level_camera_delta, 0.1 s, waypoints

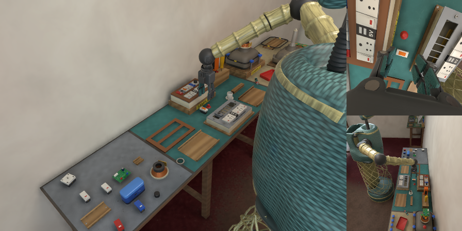R 143 803 1239, 0 100 1, 74 1 -68, 53. Camera 933, -3 61 79, 100 6 0

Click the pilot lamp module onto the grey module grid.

R498565505500500500500
